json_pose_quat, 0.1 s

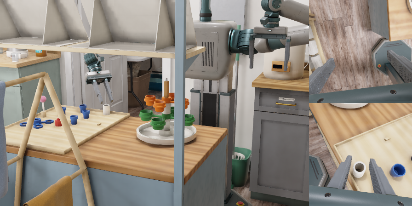R 435 -385 81, 42 57 -71, 80 -60 0, 43. L 427 400 304, 0 0 -100, 0 -100 0, 128. Base. Camera 2226 708 618, -88 -41 -26, -42 91 0
{"right": {"position": [0.435, -0.385, 0.081], "rotation": [0.172, -0.826, -0.415, -0.340], "gripper": 0.043}, "left": {"position": [0.427, 0.400, 0.304], "rotation": [0.000, -1.000, -0.001, 0.001], "gripper": 0.128}, "base": [0.000, 0.000, 0.000]}

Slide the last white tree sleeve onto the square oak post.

{"right": {"position": [0.435, -0.385, 0.075]}, "left": {"position": [0.427, 0.399, 0.304]}}
